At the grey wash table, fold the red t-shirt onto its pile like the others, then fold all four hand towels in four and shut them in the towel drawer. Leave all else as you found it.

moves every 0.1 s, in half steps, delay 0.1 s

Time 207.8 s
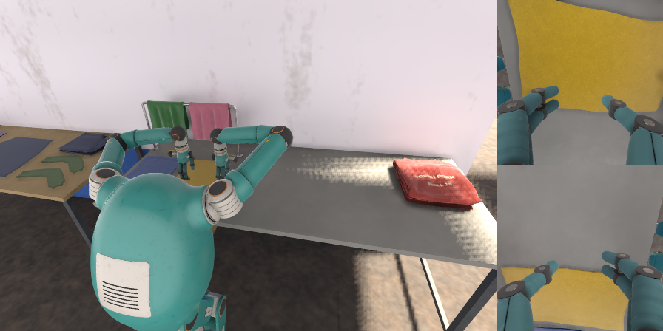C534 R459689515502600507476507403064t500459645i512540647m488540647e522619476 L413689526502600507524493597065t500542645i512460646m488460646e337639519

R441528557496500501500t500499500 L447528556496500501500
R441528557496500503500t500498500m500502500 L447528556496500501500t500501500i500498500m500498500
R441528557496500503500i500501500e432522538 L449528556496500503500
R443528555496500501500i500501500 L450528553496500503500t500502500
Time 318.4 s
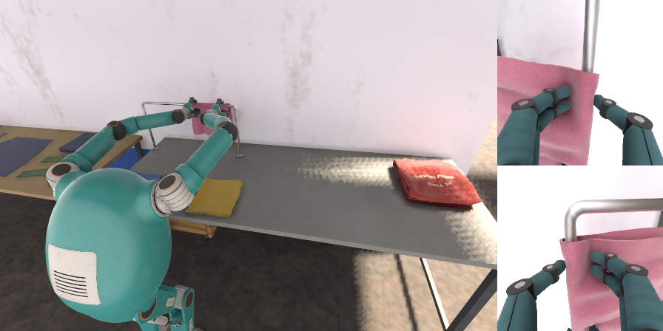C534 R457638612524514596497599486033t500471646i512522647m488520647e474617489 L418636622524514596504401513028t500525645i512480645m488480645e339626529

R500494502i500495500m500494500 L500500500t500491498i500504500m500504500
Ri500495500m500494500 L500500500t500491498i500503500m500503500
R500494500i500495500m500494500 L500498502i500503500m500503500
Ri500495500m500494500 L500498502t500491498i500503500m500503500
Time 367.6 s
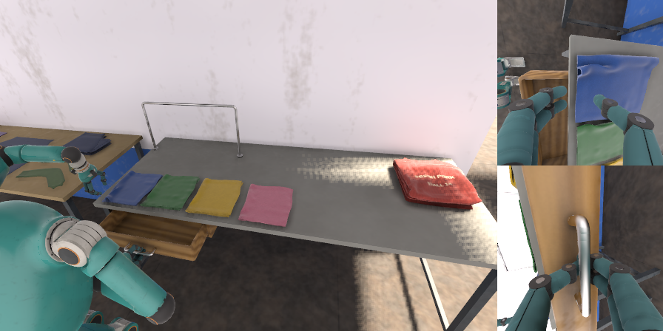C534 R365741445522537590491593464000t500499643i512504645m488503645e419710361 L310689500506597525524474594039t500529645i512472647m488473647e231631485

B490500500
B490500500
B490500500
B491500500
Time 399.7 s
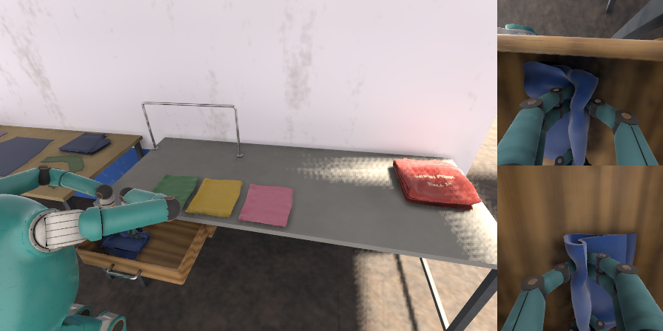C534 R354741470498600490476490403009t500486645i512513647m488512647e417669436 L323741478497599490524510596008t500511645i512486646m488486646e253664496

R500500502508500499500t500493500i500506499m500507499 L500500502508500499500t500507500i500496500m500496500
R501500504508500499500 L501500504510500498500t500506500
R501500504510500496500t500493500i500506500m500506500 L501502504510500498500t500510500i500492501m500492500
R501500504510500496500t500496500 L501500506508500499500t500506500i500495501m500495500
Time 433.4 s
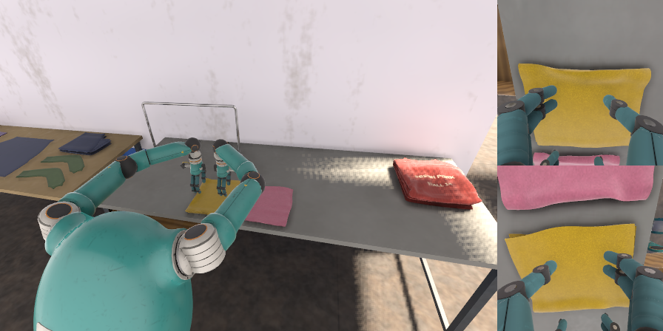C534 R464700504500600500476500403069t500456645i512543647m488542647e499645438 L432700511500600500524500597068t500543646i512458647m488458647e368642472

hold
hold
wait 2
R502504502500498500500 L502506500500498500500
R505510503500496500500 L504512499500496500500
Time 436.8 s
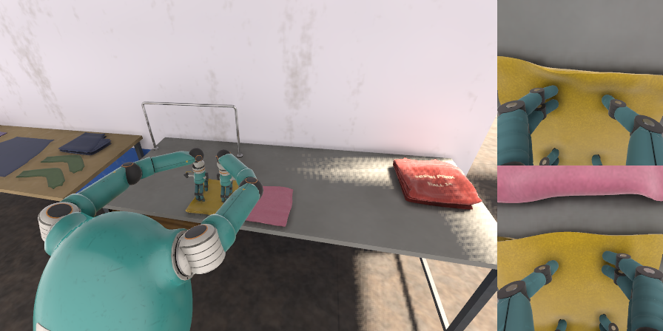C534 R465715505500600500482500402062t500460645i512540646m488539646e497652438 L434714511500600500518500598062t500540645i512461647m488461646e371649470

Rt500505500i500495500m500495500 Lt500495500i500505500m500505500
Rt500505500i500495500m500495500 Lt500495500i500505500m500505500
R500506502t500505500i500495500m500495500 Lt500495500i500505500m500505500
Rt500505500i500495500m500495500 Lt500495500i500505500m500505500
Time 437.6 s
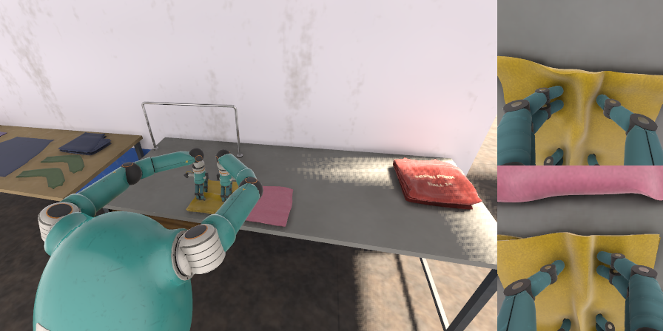C534 R465715505500600500482500402044t500470646i512531646m488531646e497652438 L434714511500600500518500598045t500531646i512469646m488469646e371649470

Rt500505500i500496500m500495500 Lt500495500i500505500m500505500
Rt500505500i500496500m500495500 Lt500495500i500505500m500505500
Rt500505500i500496500m500495500 Lt500495500i500505500m500505500
Rt500506499i500496500m500495500 L500508500t500495500i500505500m500505500
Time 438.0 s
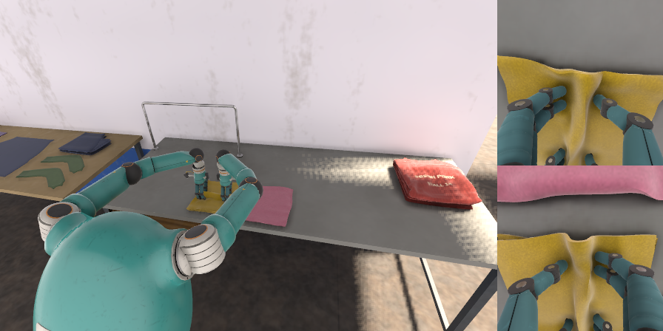C534 R465715505500600500482500402035t500475646i512528646m488526646e497652438 L434714511500600500518500598036t500526646i512474646m488474646e371649470

Ri500496500m500495500 Lt500495500i500504500m500504500
R502508502t500505500i500496501m500495500 Lt500495500i500504500m500504500
Rt500504500i500496500m500495500 Lt500494500i500504500m500504500
Rt500504500i500496500m500495500 Li500504500m500504500
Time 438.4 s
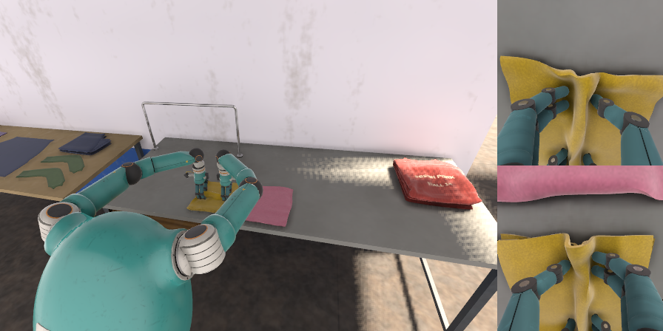C534 R465715505500600500482500402028t500478646i512524646m488523647e497652438 L434714511500600500518500598027t500522646i512477646m488477646e371649470

Rt500505500i500495500m500495500 Lt500494499i500504500m500504500
R502506500t500505500m500495500 Lt500494499i500504500m500504500
Rt500505500i500496501m500495500 Lt500494500i500504500m500504500
Rt500506500i500496501m500495500 Li500504500m500505500
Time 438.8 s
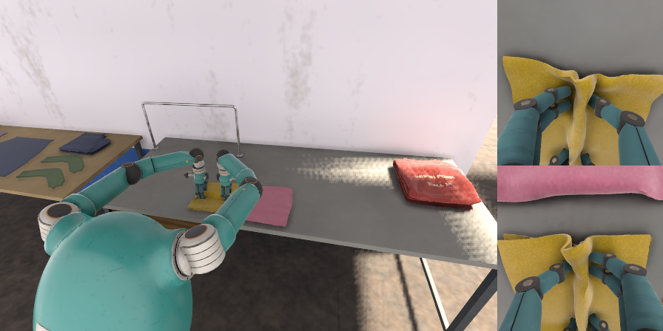C534 R465715505500600500482500402022t500481646i512521647m488520647e497652438 L434714511500600500518500598020t500517646i512480646m488480647e371649470

Rt500507499i500495500m500494500 Lt500495500i500504500
Rt500507499i500494499 Lt500494500i500505500m500505500
Rt500501499i500493499m500493499 Lt500499499i500505500m500505500
Rm500498499 Li500500499m500506500
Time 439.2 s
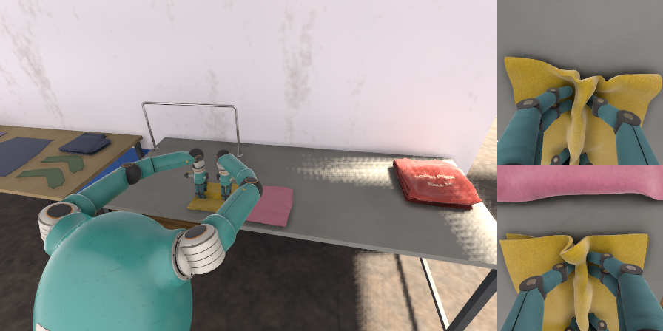C534 R465715505500600500482500402016t500484646i512516647m488518647e497652438 L434714511500600500518500598016t500516646i512482647m488482647e371649470

R502506502i500495500 L498508500i500499499m500507499
Ri500495500 Li500499500m500507499
Ri500494500 Lm500507499
Ri500493500 Lt500499500m500502499
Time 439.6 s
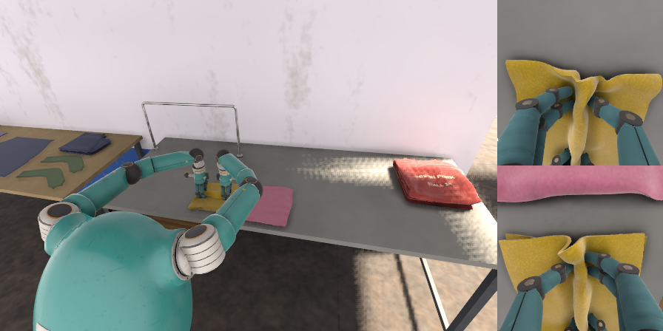C534 R465714505500600500482500402016t500483646i512514647m488518647e497652438 L434714511500600500518500598016t500516645i512481646m488485647e371649470

R502508502i500493499 Lt500495498i500503499m500505498
Rt500503499i500496499m500498500 Lt500489496i500507498m500509496
R502506502t500509497i500493497m500494499 Lt500486495i500510497m500512496
Rt500513495i500490495m500491497
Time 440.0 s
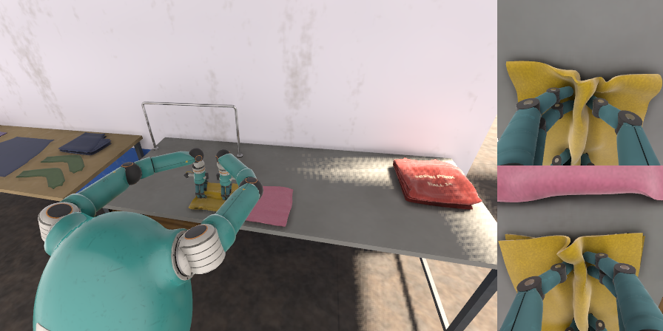C534 R465714505500600500482500402014t500483646i512512647m488517647e497652438 L434714511500600500518500598011t500513644i512483646m488486647e371649470

Rt500515494i500488495m500490497 Lm500511496
Rm500491497 Lm500512496
R502508500 L498508502
hold
R502506502 Lt500490496
hold
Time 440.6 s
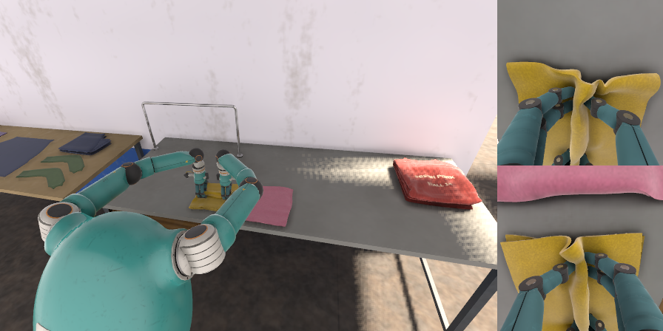C534 R465715505500600500482500402009t500486645i512511647m488514646e497652438 L434714511500600500518500598009t500512644i512485646m488487647e371649470

hold
hold
R502508500
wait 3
R502500502 L500502502
R502494502 L500494502
R502480500 L498482500
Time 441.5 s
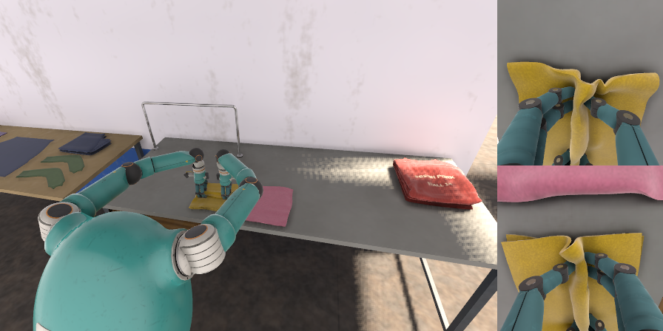C534 R465714505500600500482500402008t500487645i512511647m488514646e497651438 L434713511500600500518500598008t500512644i512485645m488487647e371649470

R502464500 L498468500i500507498
R500452500 L500454500t500490496
R500448498500502498500 L500448500
R500448498 L500448500500502500500t500489496m500511496
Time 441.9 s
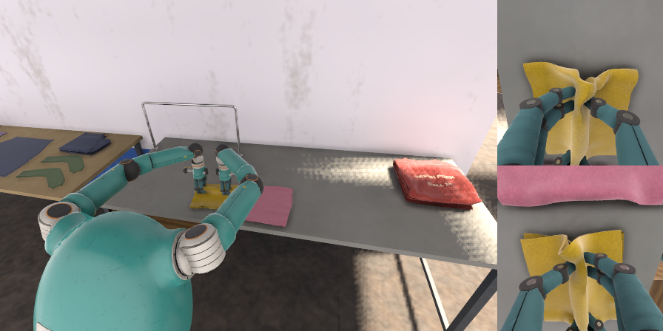C534 R465703505501600500481500402008t500487645i512510647m488513646e498647438 L434703511500600500518500598008t500512644i512486646m488488647e370644471

R500450498 L500452498
R498454498 L498454498
R495456495500502500500 L495456497t500489495m500512496
R490458488 L490458492500502500500
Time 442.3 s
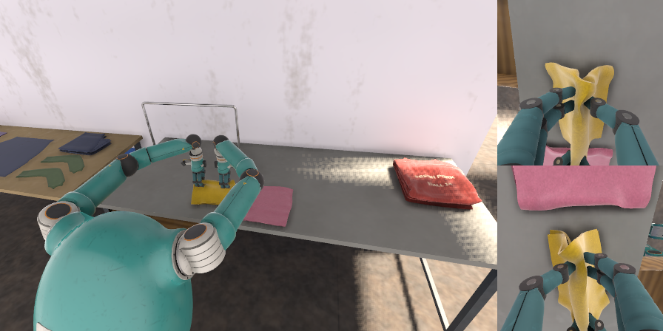C534 R465694504501600500481500402008t500487645i512510647m488513646e498642438 L433694511500600500519500598008t500512645i512486646m488488647e369638472

R485460482500504500500 L485460484500504500500i500507497
R477464476498504500500 L476464480500504500500
R471466473498504500500 L474466476500504500500
R471472473500504500500e508482497 L474472476500504500500
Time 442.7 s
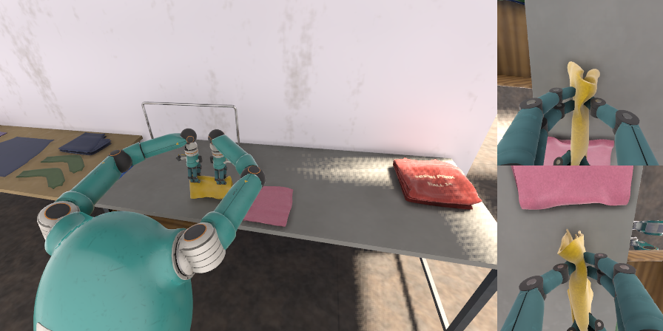C534 R459684499501600500477500403008t500487645i512510647m488513646e499638438 L428684506500600501522499598007t500512645i512486645m488488647e361634473

R475478476500504502500 L476478480498504500500
R485486482 L483486487
R490492490498502500500 L492490491500502500500
R495498495
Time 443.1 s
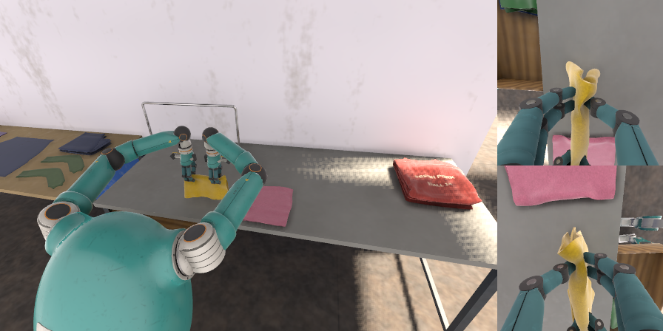C534 R456681495500600500476500403008t500487645i512510647m488513646e501636437 L425681503500600500524499597007t500512645i512486645m488488647e356633473

hold
hold
hold
hold
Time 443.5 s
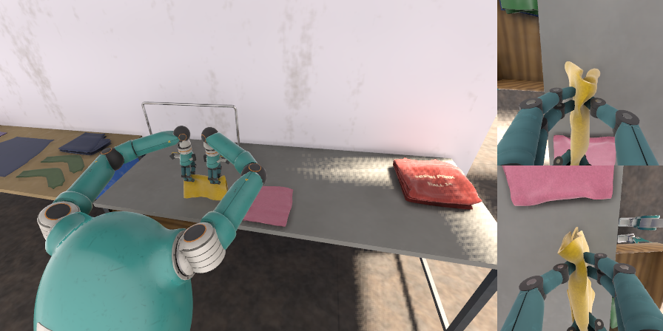C534 R456681495500600499476500403008t500487645i512510647m488513646e500636437 L425682503500600500524500597007t500512645i512486645m488488647e356633473

L498500500
hold
hold
hold
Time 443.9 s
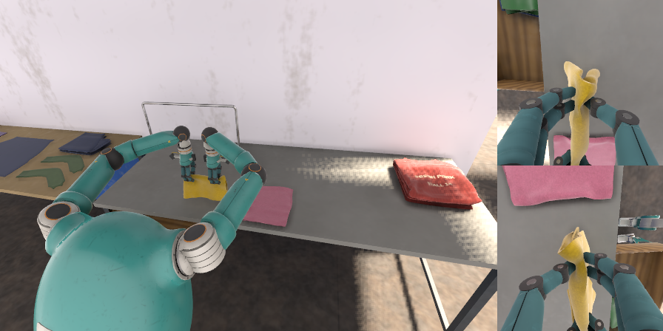C534 R456681495500600499476500403008t500487645i512510647m488513646e500636437 L425681503500600500524500597007t500512645i512486645m488488647e356633473

hold
hold
hold
hold
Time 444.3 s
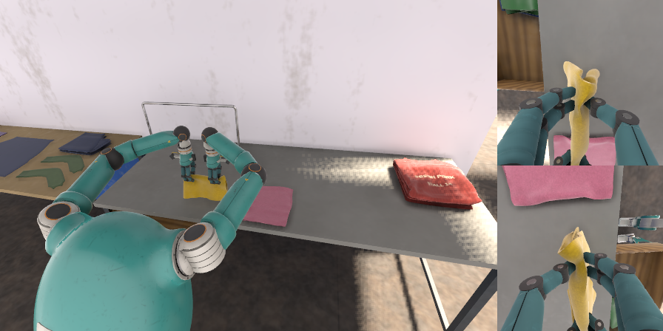C534 R456681495500600499476500403008t500487645i512510647m488513646e500636437 L425681503500600500524500597007t500512645i512486645m488488647e356633473

hold
hold
hold
hold
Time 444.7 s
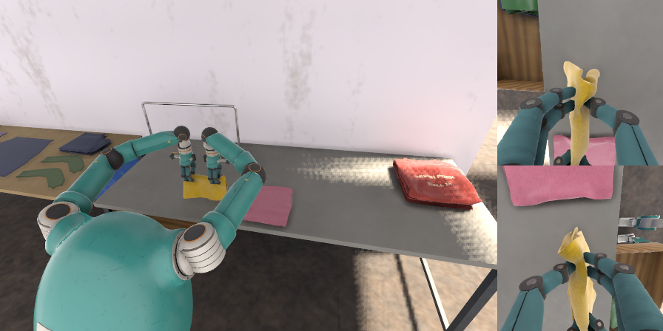C534 R456681495500600499476500403008t500487645i512510647m488513646e500636437 L425682503500600500524500597007t500512645i512486645m488488647e356633473

hold
hold
hold
hold
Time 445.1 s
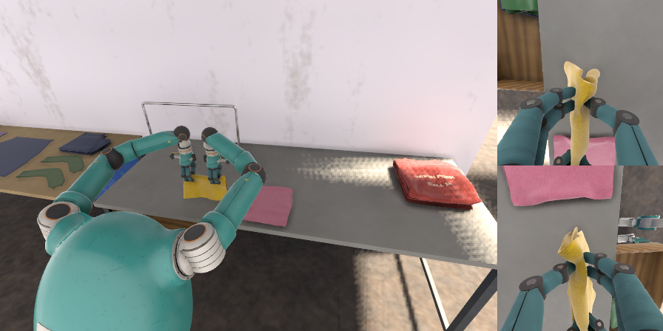C534 R456681495500600499476500403008t500487645i512510647m488513646e500636437 L425682503500600500524500597007t500512645i512486645m488488647e356633473

hold
hold
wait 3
R498500498 L498500498
R493500495 L495500495
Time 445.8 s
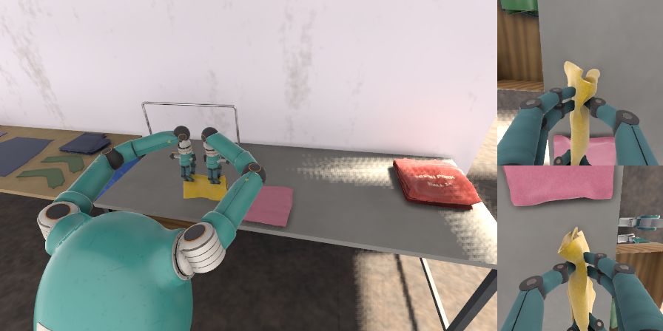C534 R456681495500600499476500403008t500487645i512510647m488513646e500636437 L425682503500600500524500597007t500512645i512486645m488488647e356633473

R488500492 L488500492
R484500489 L484500489
R477500484 L477500484
R472500479 L472500479
